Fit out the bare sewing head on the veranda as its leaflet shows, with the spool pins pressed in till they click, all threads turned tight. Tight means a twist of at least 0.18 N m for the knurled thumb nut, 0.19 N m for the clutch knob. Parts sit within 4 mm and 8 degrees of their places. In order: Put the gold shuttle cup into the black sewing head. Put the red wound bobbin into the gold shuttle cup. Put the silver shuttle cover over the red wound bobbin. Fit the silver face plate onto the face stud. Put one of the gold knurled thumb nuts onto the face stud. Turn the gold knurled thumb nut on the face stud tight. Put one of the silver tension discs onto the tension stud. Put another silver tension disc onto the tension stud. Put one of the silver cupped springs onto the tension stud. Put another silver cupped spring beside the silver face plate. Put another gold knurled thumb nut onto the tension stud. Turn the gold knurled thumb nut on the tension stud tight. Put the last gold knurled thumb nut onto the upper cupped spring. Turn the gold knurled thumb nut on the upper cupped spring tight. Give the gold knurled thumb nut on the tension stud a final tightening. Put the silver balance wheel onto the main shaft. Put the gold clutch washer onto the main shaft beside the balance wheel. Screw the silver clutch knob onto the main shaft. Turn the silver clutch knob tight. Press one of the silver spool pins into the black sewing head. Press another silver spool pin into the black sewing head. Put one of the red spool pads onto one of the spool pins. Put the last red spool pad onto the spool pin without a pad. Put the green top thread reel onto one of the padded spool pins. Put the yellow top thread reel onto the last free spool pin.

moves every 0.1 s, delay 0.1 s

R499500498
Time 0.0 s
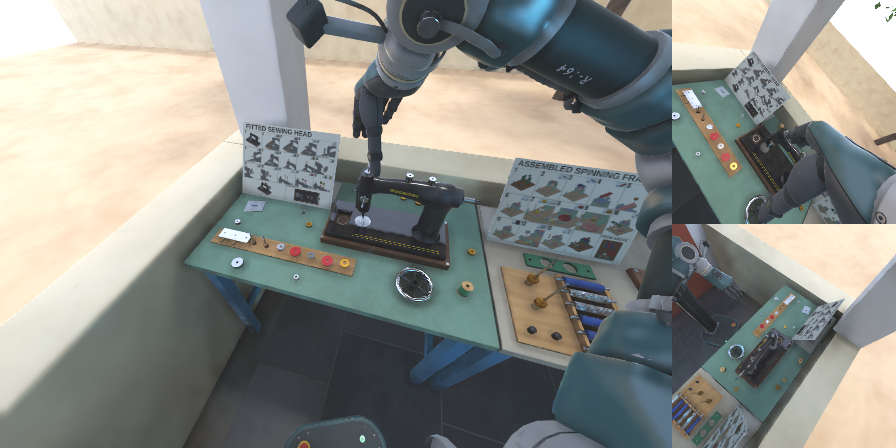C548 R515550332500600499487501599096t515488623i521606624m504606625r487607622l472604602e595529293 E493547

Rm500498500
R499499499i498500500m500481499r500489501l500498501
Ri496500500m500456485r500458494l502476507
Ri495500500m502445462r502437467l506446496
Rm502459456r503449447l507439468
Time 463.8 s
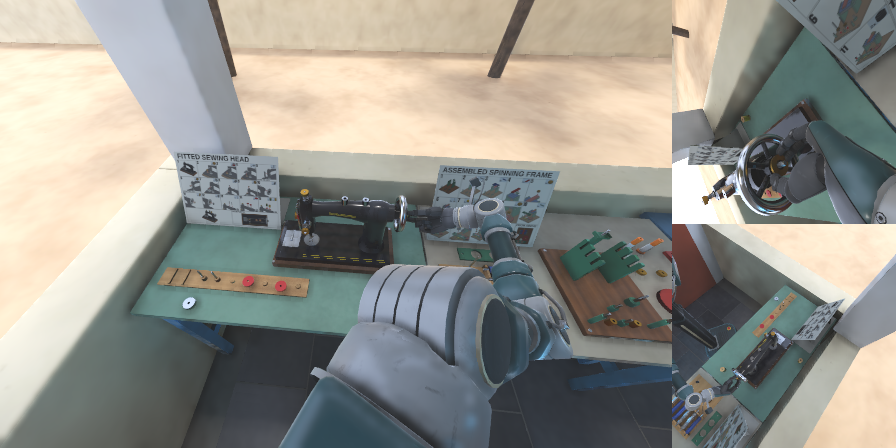C551 R561644371400502508506587549025t516527624i524568625m507567625r490541558l478541552e586609274 E443550

R496499500
R497498500
hold
R498499501
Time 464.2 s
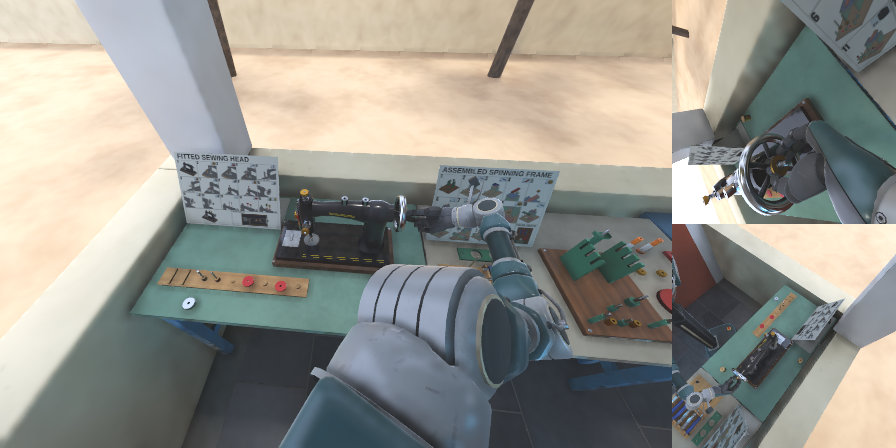C551 R560643371400502508506587549025t516527624i524568625m507567625r490541558l478541552e585609274 E443550

R498500501
R498501500
hold
R498502499
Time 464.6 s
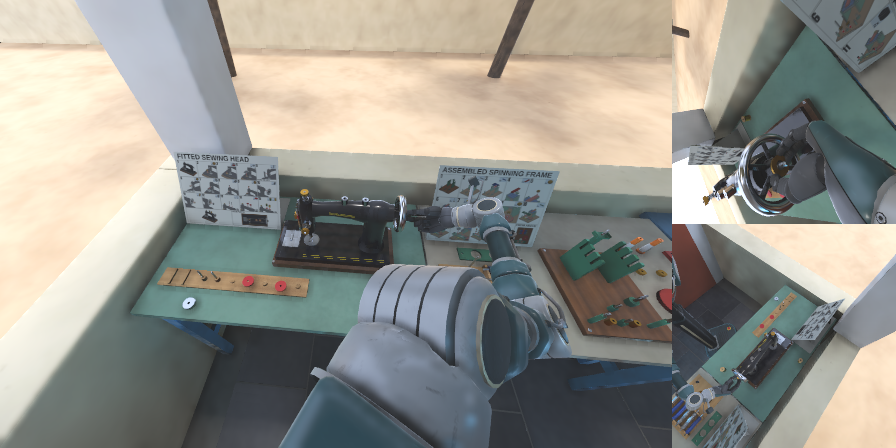C551 R560644371400502508506587549025t516526624i524567625m507567625r490541558l478541552e585609275 E443550

R498501498
R498500497
Rt499507499r500501499
R498498498
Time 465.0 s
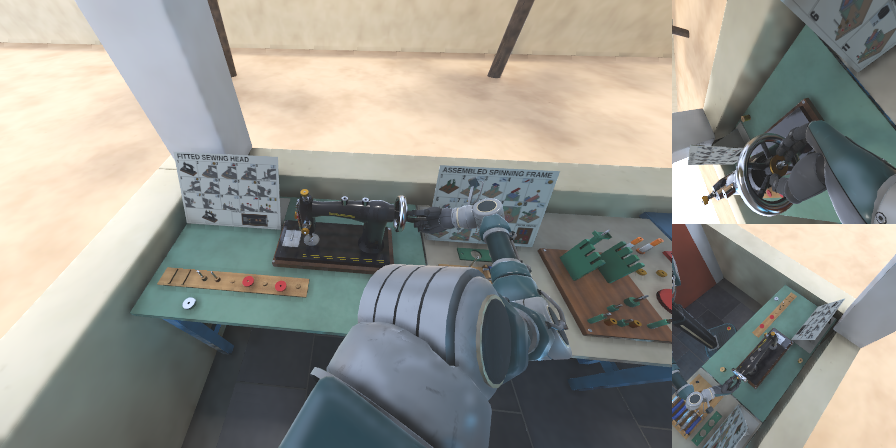C551 R560644371400502508506587549025t516527624i524567625m507566625r490541558l478541552e585610274 E443550

R498497499
R498497500t500503500m500499500r500500501l500500501
R498499501t500503499i499496499m500498499
R497500501i499495499m500497499
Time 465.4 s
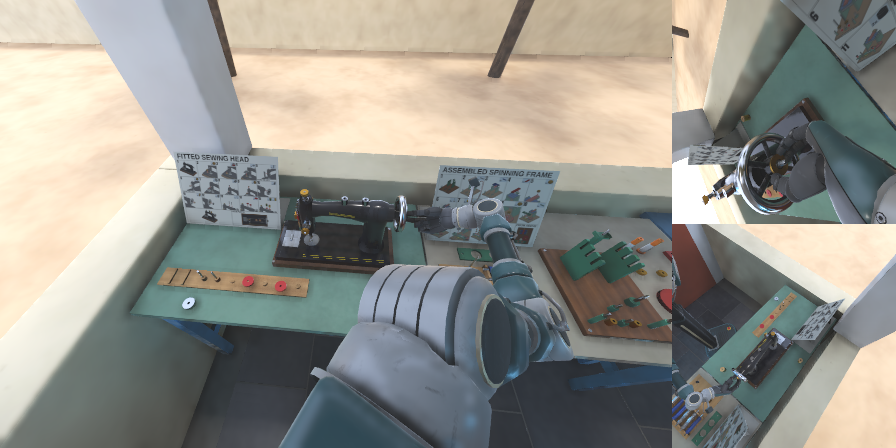C551 R560644371400502508506587549025t515528624i524568625m506567625r490542558l478541552e585609274 E443550

Rt501505499
Rt502505499
Rt502506499
Rr500500499
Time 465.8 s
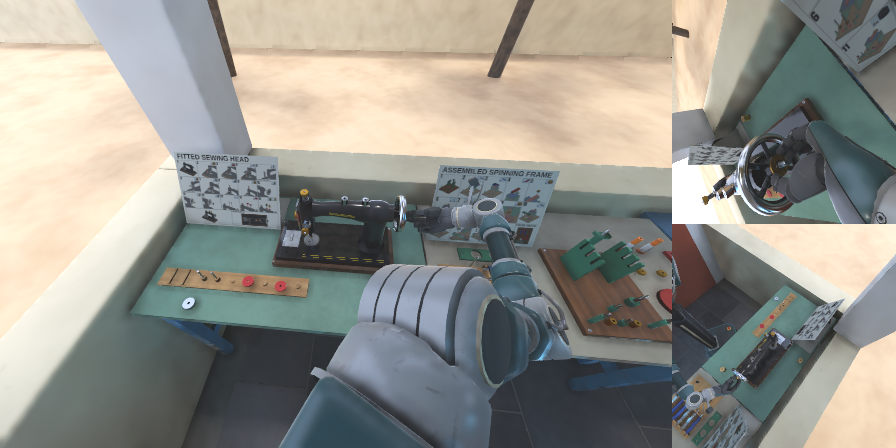C551 R560644371400502508506587549024t515527624i523567625m506566624r490542558l478541553e585610274 E443550

hold
Rt501504499i500497499
Rt500501500i500499500m500499500
Rt500499500i500501500m500501500r500500501
R498499500t500499500i500502500m500502500
Rt500498500i500502500m500502500
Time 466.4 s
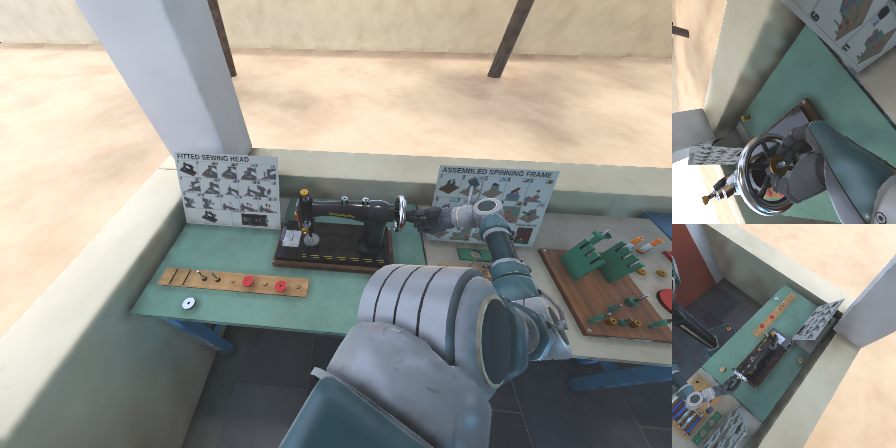C551 R560644371400502508506587549026t515526624i524568625m506566625r490542558l478541553e585610274 E443550

Rt500497500i500503500m500503500
Rt500494500i500505500m500506500r500500501l500500501
Rt500493500i500506500m500509500r500500502l501499504
Ri500505500
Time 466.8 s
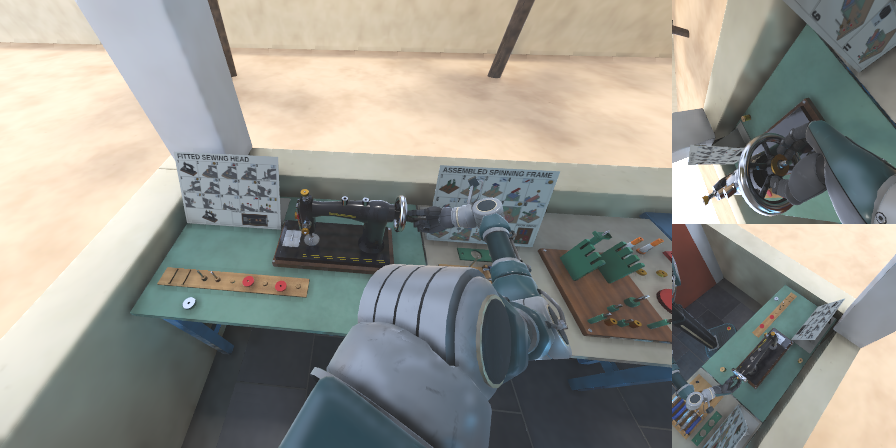C551 R560644371400502508506587549035t514522624i524573625m507572625r490542559l478541553e585610274 E443550

Rr500500502l500500503
Rt501498500r500500502l500500502
hold
R500500499r500500502l500500501
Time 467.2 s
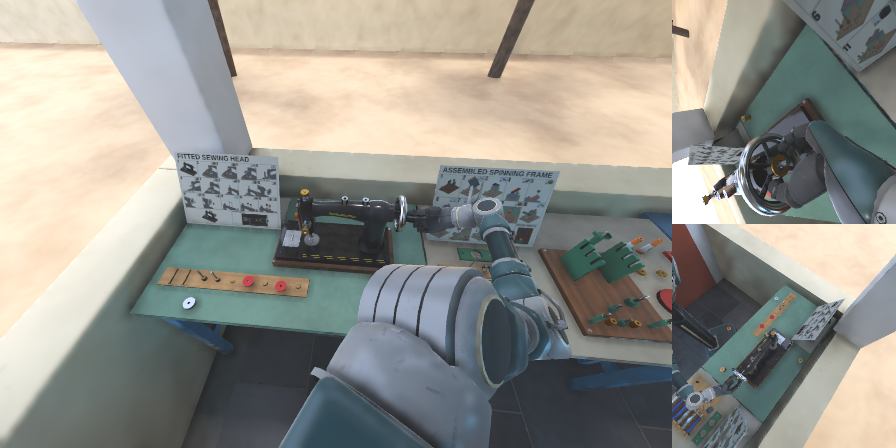C551 R560644371400502508506587549045t515517624i524576625m507577625r490542562l478540557e585610274 E443550

R506500499r500500502l500500501
R512499498r500500502
R515499498
R514499498r500499501l501499501
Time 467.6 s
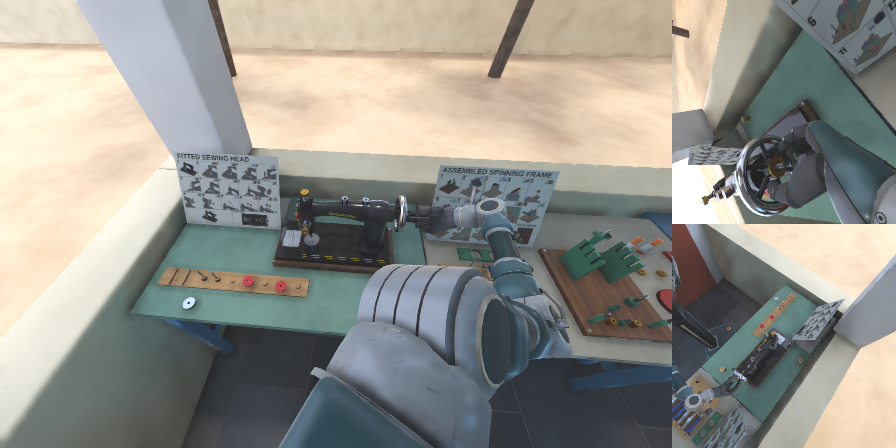C551 R563644371400502508506587549045t515517624i524576625m507577625r490542564l478540558e586609275 E443550

R508499498r500499501
hold
Rr500499501
R498500500
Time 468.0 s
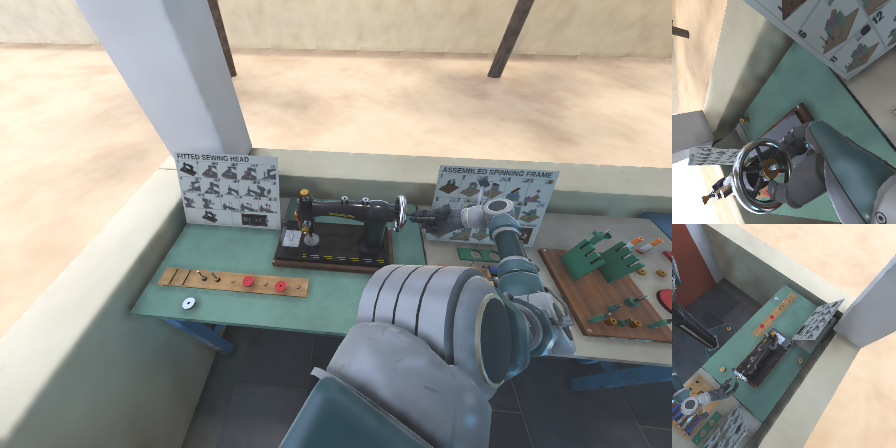C551 R567644370400502508505587549045t515517624i524576625m507577625r490541565l479539559e586608276 E443550

hold
hold
hold
hold
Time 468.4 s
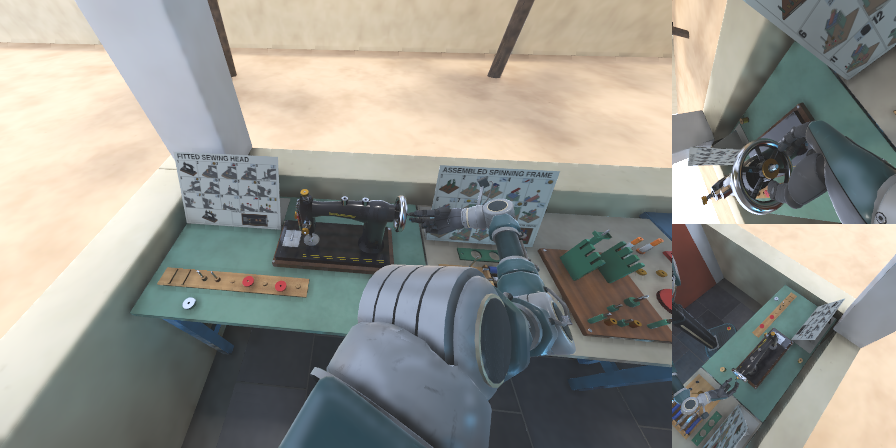C551 R567644370400502508506587549045t515517624i524576625m507577625r490540566l479539560e586608276 E443550

hold
hold
hold
hold
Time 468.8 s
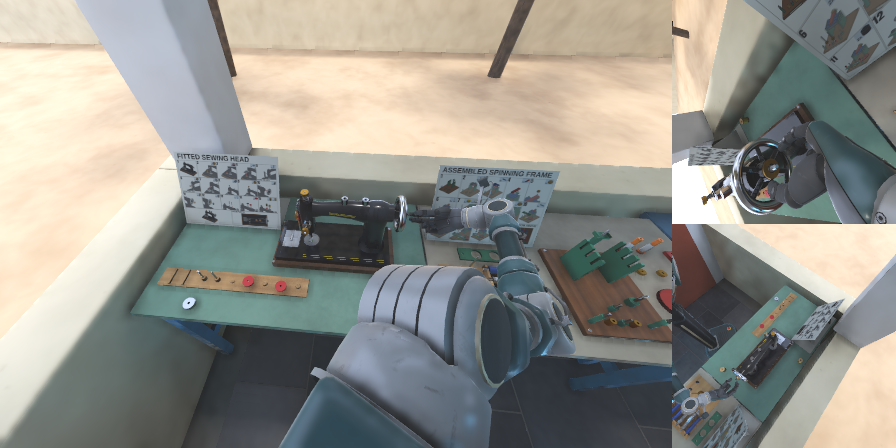C551 R567644370400502508506587549045t515517624i524576625m507577625r490540566l479539560e586608276 E443550

hold
hold
hold
R511499498t500498500i500502500m500502500
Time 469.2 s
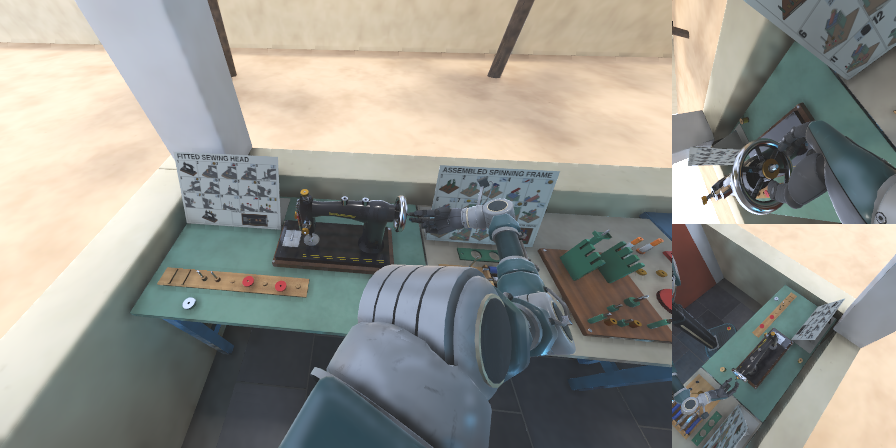C551 R567644370400502508506587549045t515517624i524576625m507577625r490540566l479539560e586608276 E443550

R524499495501499499500t500496500i500504500m500503500
R532500490501498498500t500497500
R531500485501497497500
R519499480502496495500
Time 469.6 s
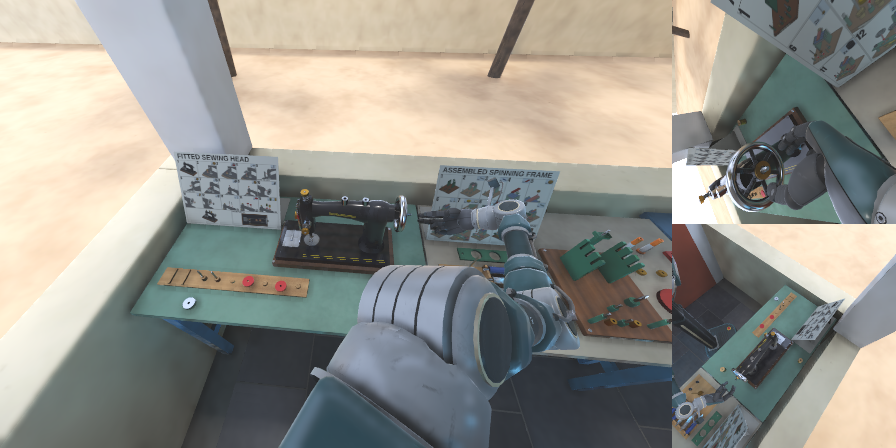C551 R575644368400503507506587549051t515514624i524580625m507580625r490540566l479539560e588605277 E443550

R502499475503494494500
R482500469504492492500
R467500466504491491500e502503462
R456501466504491491500e500503461
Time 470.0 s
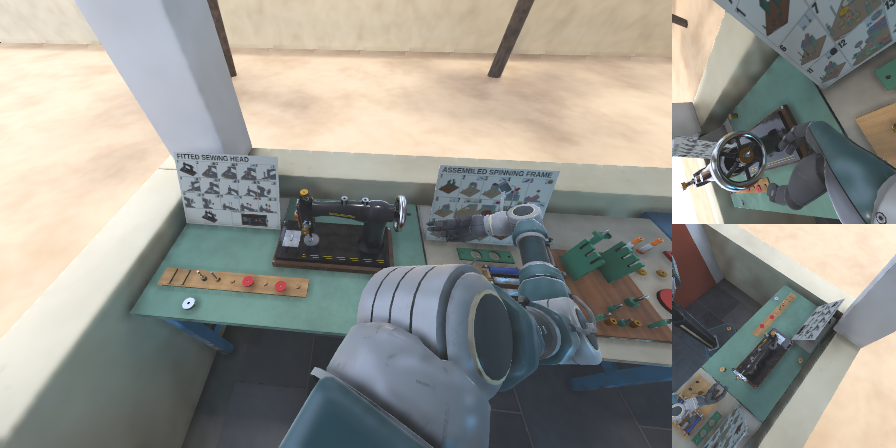C551 R578644358401511499509584553051t515514624i524580625m507580625r490540566l479539560e590604270 E443550

R451501468504491491500
R449501471504492492500
R448501472504492492500
R447501473503492492500
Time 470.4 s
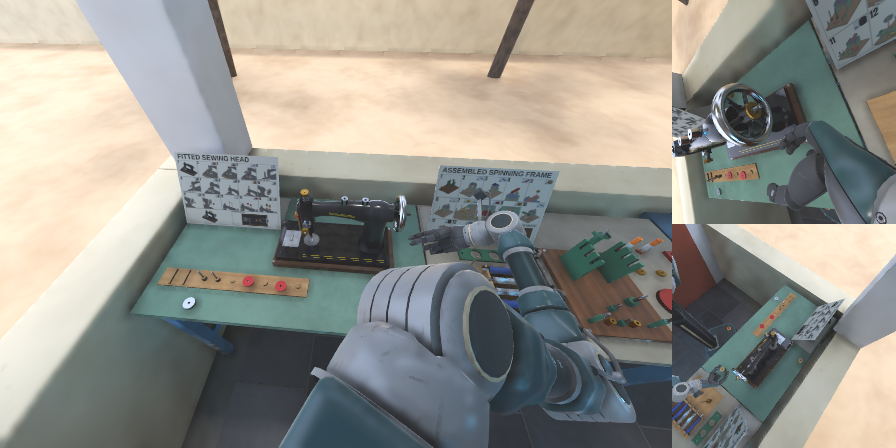C551 R559645345404525488513579560051t515514624i524580625m507580625r490540566l479539560e590606254 E443550

R447501474503492492500e492507482
R446501476504491493500e489510486
R445501477505491493500
R444502479505491492500
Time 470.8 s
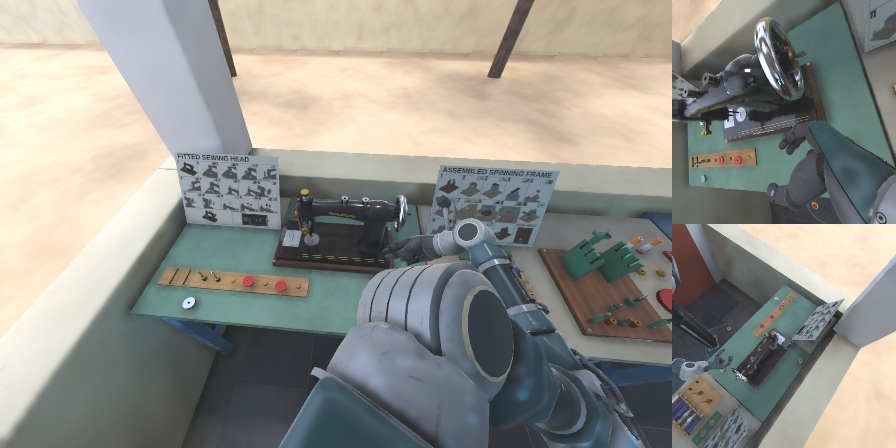C551 R538646334409536478514574565051t515514624i524580625m507580625r490540566l479539560e587608245 E443550

R444503480506491492500
R443504482506490492500
R443504483507490492500
R442505485507490492500
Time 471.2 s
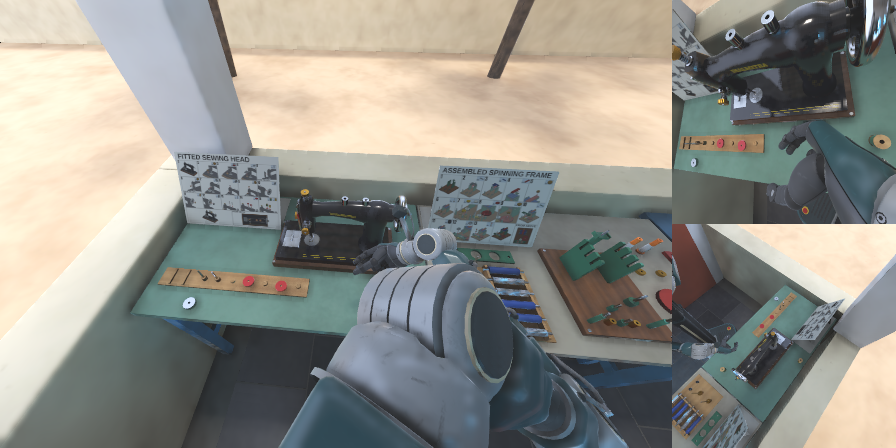C551 R515648325418548470512567573051t515514624i524580625m507580625r490540566l479539560e584611244 E443550

R442505486508489492500
R441506488508488492500
R441507490509488492500
R441507491509488492500
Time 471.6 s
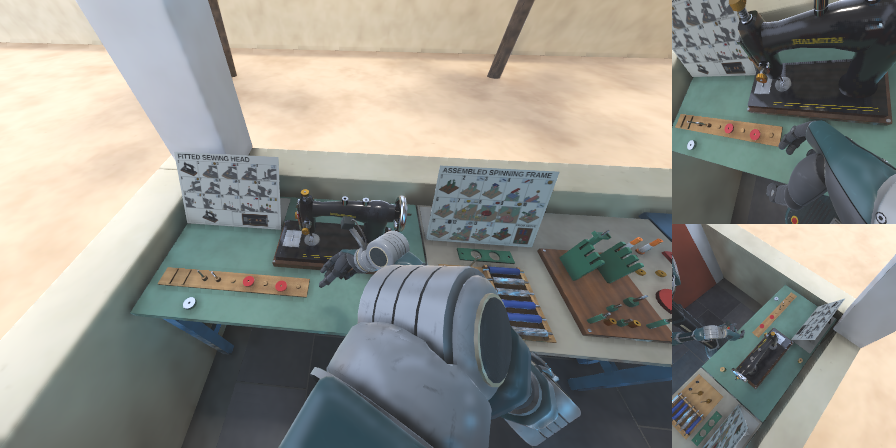C551 R492650319429560463507558581052t515514624i524580625m507580625r490540566l479539560e578619253 E443550

R440507492510488492500
R440508494510488492500
R441509496511487492500
R441510497511487492500
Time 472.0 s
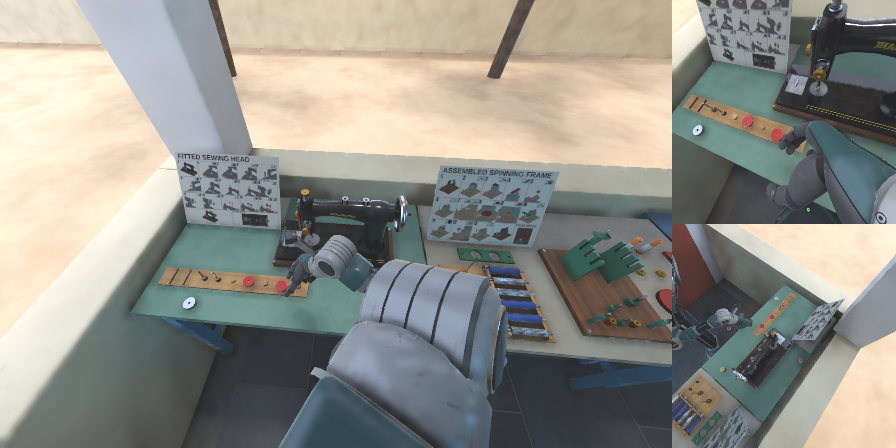C551 R464654315446574461496544590052t515514624i524580625m507580625r490540566l479539560e558631271 E443550

R441510498511486492500
R441510499512486492500
R442511500512486493500
R442511501512486493500
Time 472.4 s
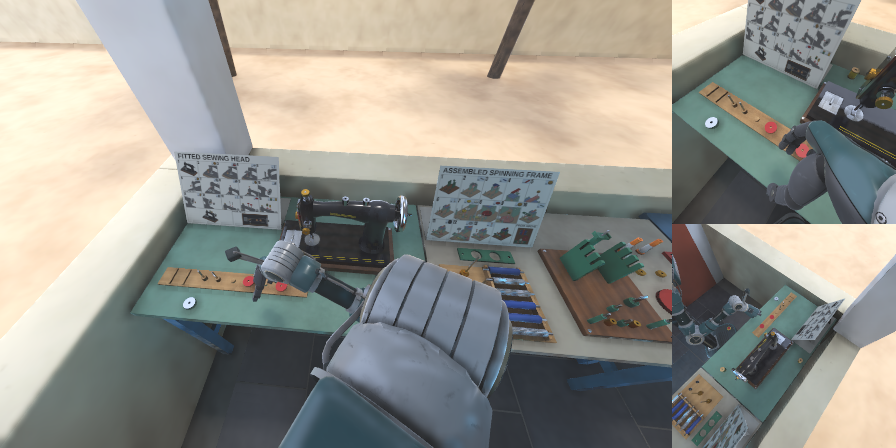C551 R444659315461585464483531593052t515514624i524580625m507580625r490540566l479539560e542635281 E443550

R442512502512485493500
R442513501512485493500
R443514501512486493500
R444515501512486493500
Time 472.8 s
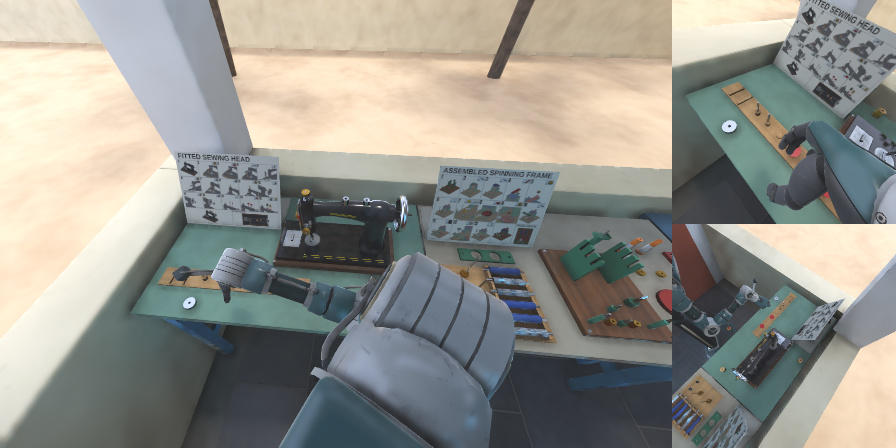C551 R420664316477594473465518592052t515514624i524580625m507580625r490540566l479539560e520634289 E443550

R444517500512486494500e449485512
R444520499511486494500e449479517
R446523500511487494500e448475514
R451527501510488494500
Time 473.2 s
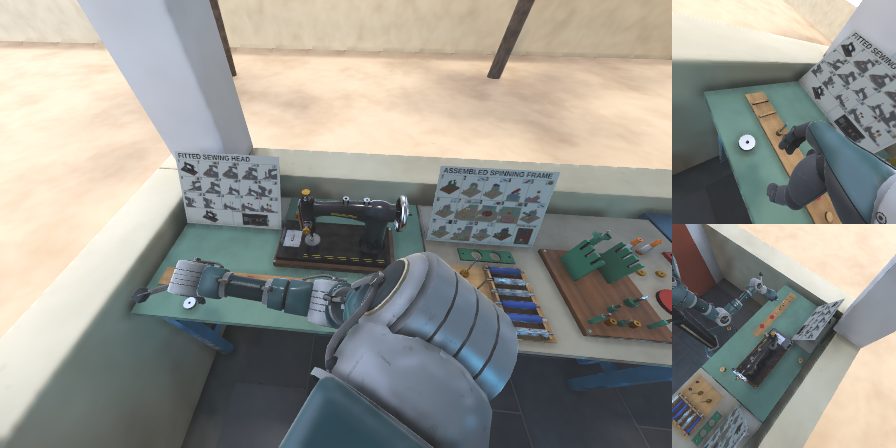C551 R394673317493599489446506584052t515514624i524580625m507580625r490540566l479539560e492625296 E443550

R457530500509489495500
R471529498506492497500
R485524498503496499500
R496515498
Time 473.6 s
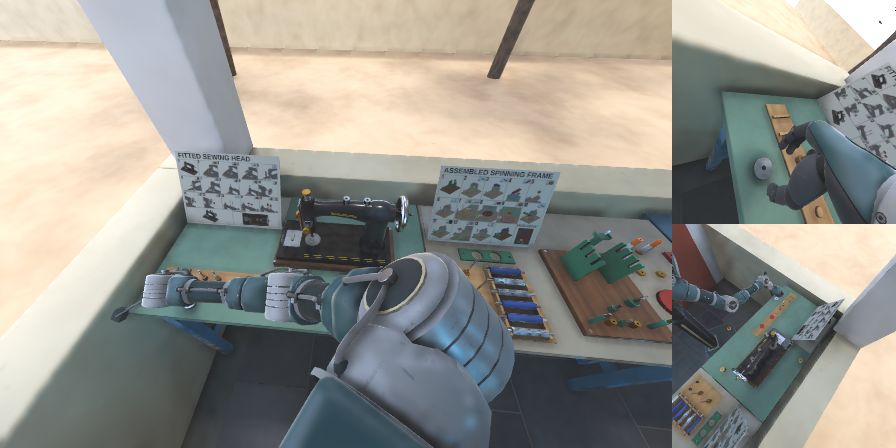C551 R380684318501600500435501576052t515514624i524580625m507580625r490540566l479539560e477617292 E443550

R500506497500500501500
hold
hold
R500500498
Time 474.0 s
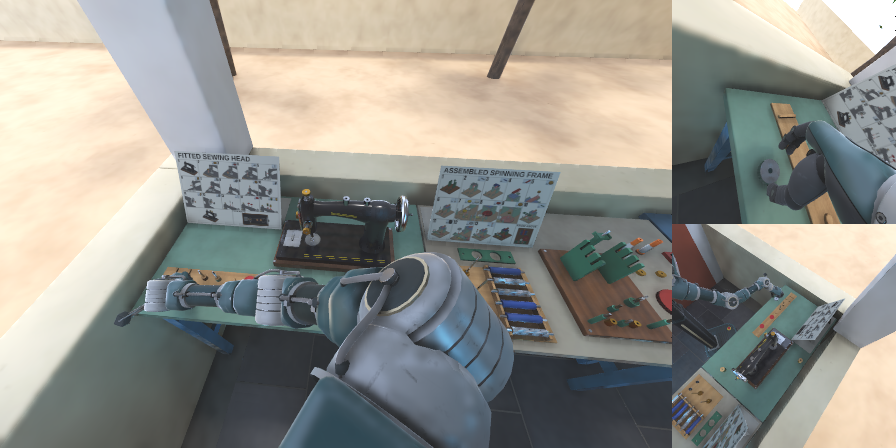C551 R378687318501600500435500576052t515514624i524580625m507580625r490540566l479539560e476617291 E443550

hold
R501504499
R501512498
R501518498
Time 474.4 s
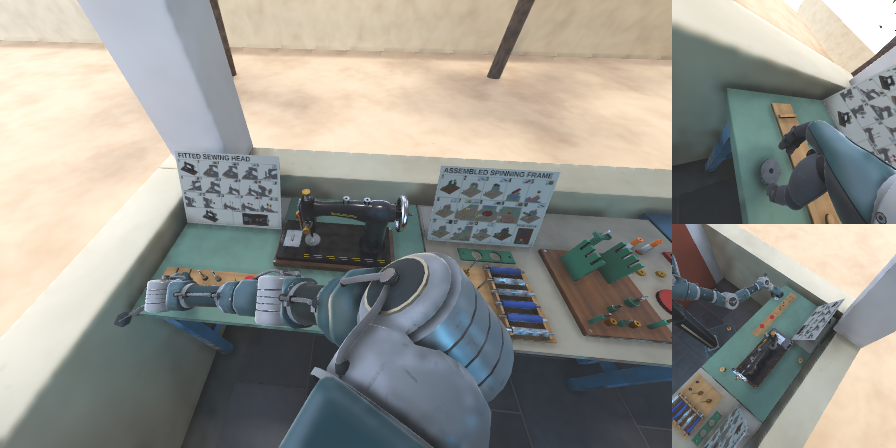C551 R378688318501600500435500576052t515514624i524580625m507580625r490540566l479539560e475617290 E443550

R501520498
R502515499
hold
R501500499
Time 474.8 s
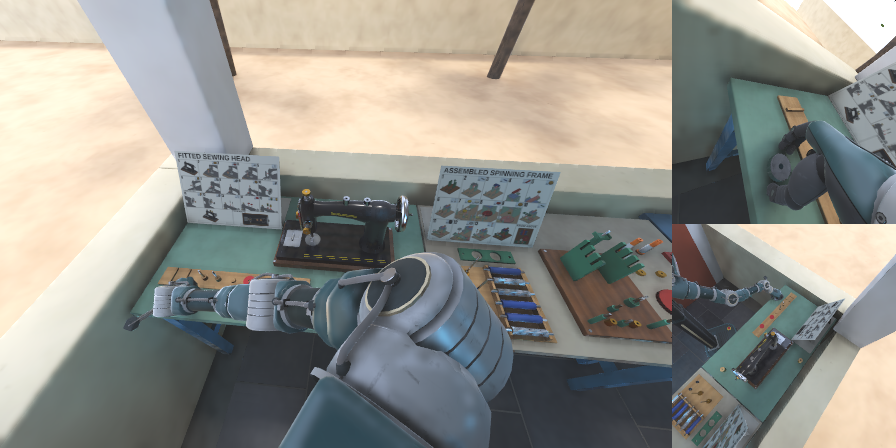C551 R379695318501600500435501576052t515514624i524580625m507580625r490540566l479539560e472616288 E443550

hold
hold
hold
hold
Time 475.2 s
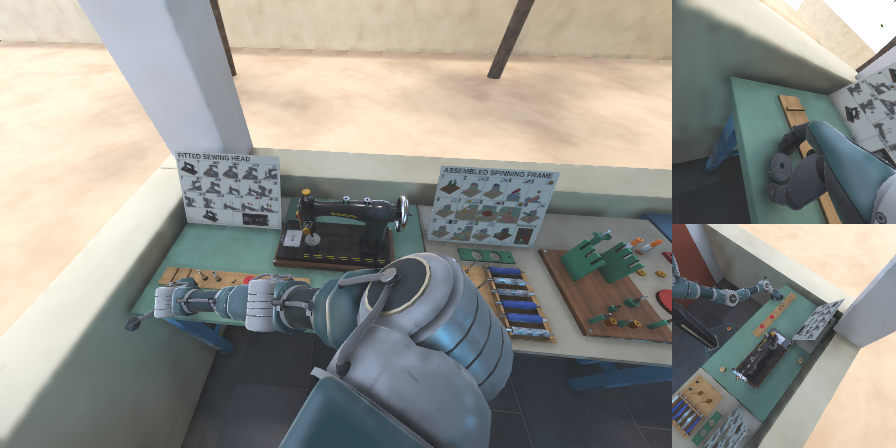C551 R379696318501600500435500576052t515514624i524580625m507580625r490540566l479539560e472615288 E443550

R502499498
hold
hold
hold
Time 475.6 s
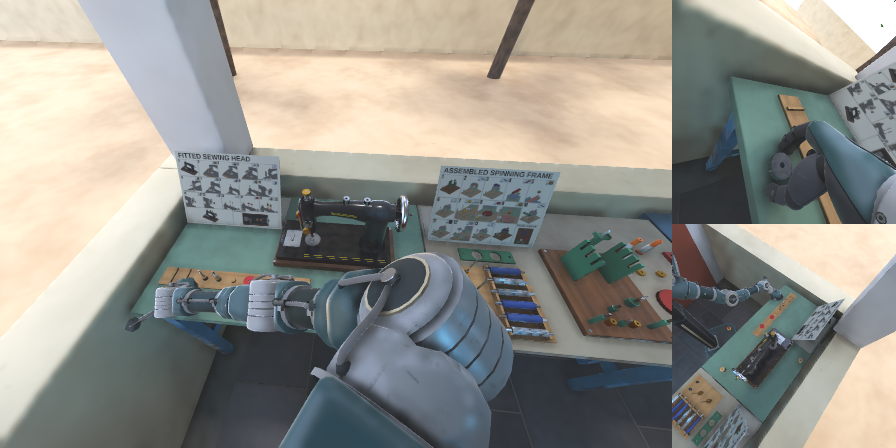C551 R379696318501600500435500576052t515514624i524580625m507580625r490540566l479539560e473616288 E443550

R501499499
Rt500504500i500497500m500498500
Rt500506500i500495500m500492500
Rm500490500
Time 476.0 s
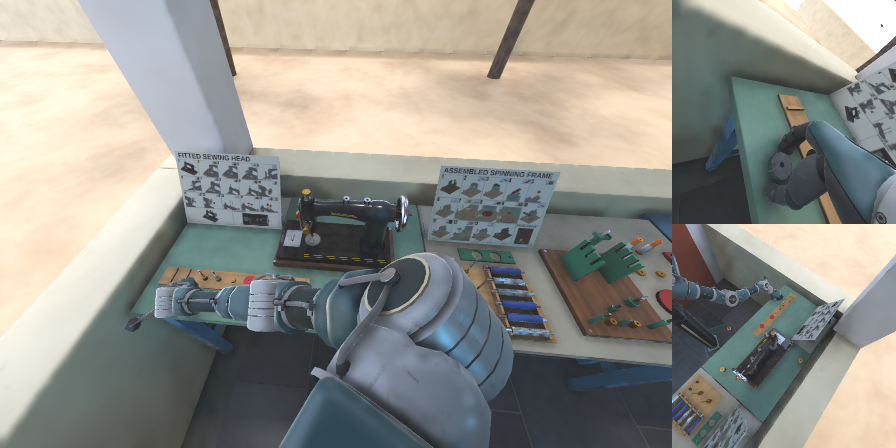C551 R379696318501600500435500576051t515514624i524580625m507580625r490540566l479539560e473616288 E443550

Rt500504500i500495500m500496500
Rt500504500i500495500m500497500
Rm500502500
Ri500499500m500499500
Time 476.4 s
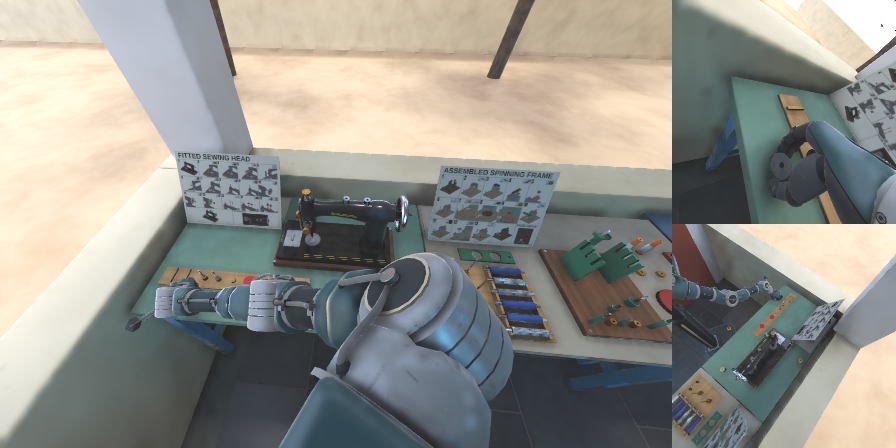C551 R379696318501600500435500576037t515521624i524572625m507572625r490540566l479539560e473616288 E443550

Rt501510498i499496499m500495499r500500498l500500498
Rt501517496i499493499m499491498r500500497
Rt501513497i499494499m499494498r500500497l501500497
Rt500514497i499493499m500492498r500500497
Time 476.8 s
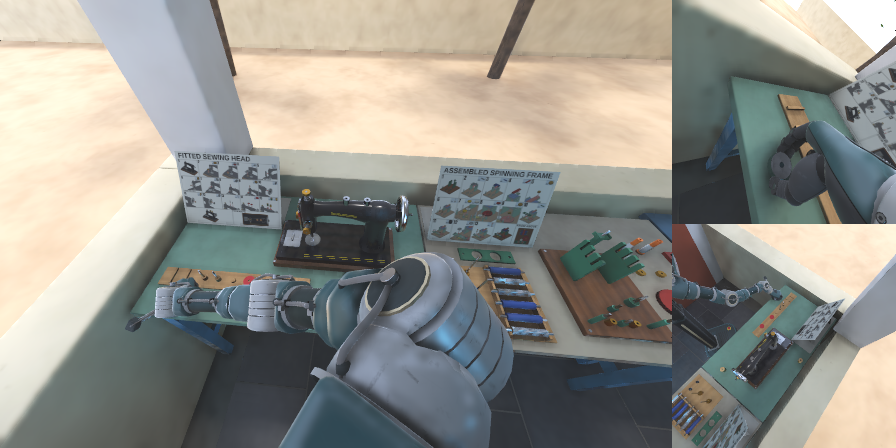C551 R379696318501600500435500576033t516523624i523571625m506571625r490540564l479539558e473616288 E443550

Rr500500497l501501497
R501497499r500500497
R501488498r500500497l500500498
R502477496500498500500t501513497r500501497l500500498
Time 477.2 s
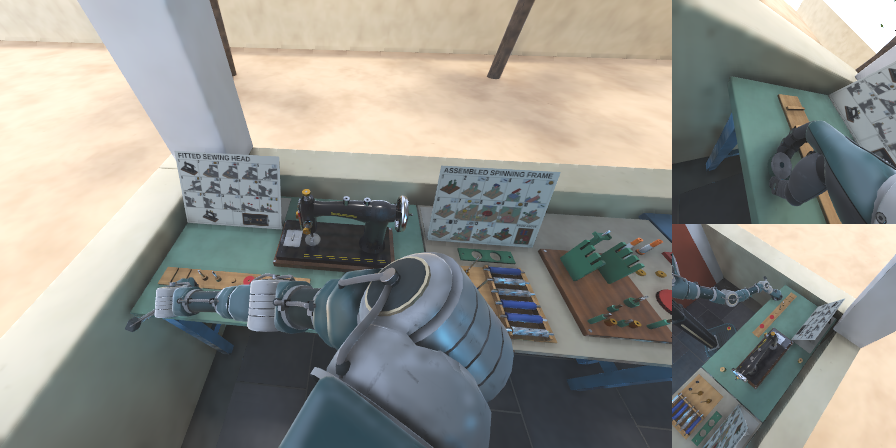C551 R379695318501600500435500576033t515523624i523571625m506571625r490540561l479540555e473616288 E443550

R505471490500494500500t501512498i500494499m500493499l500500498
R511471483500490500500r500501498l500501498
R517476472500484500500m499493498e533514514
R523481463500479500500t501511498i499495499m499494498r500501499l500501499e537513515
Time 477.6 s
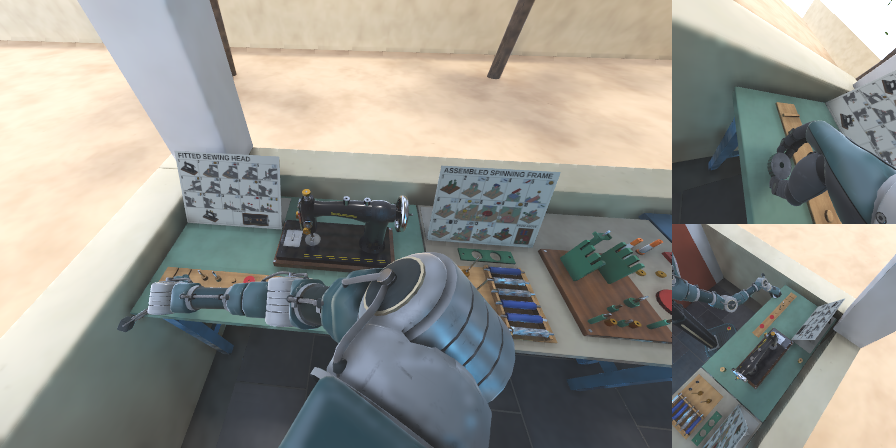C551 R381685314500600500429500571033t515523624i524570625m507571626r490541558l479540552e482621292 E443550

R527484457500474500500t500508498i499497499m500495498l500501499e538510515
R528482455500471500500t500506499m500496499r499501499e536506516
R528479456500471499500i500498500m500497499r499501500e531502519
R528476458499473499500t500508499i500497500m500496499e526498520
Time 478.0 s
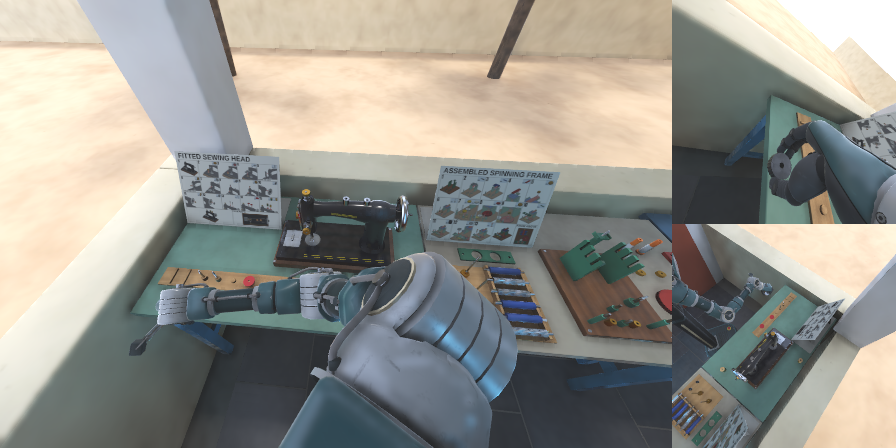C551 R392678298500600501409499542034t515522624i523571625m506571625r490542557l478541551e497626298 E443550

R527473459499478499500t500510498i500496499m500495498r500501500
R526473460499483500500
R521478467499490500500t500508498i500497499m500496498r500501499
R515484477500495499500m500496499
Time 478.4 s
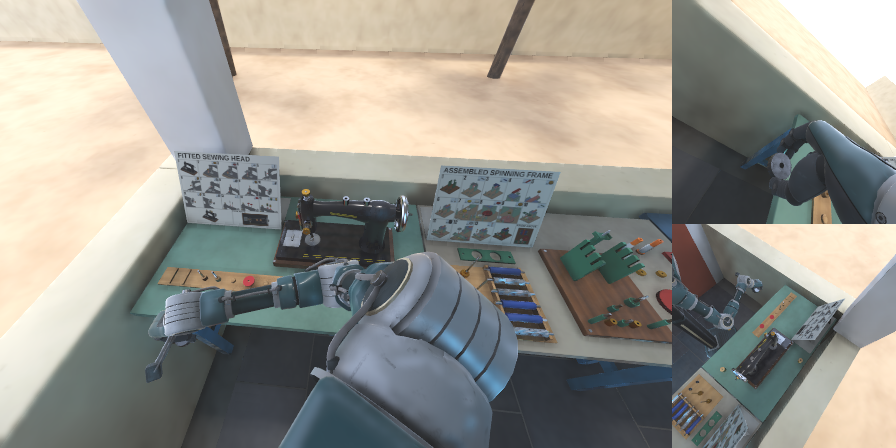C551 R404666280500600500400500510033t515522624i524570625m506571625r490543557l478541551e508625304 E443550

R507492488t501510498i499496499m500495498
R502497495t501514497i499494499m500493498
Rt501515497m500492498
Rt501516497i499493499
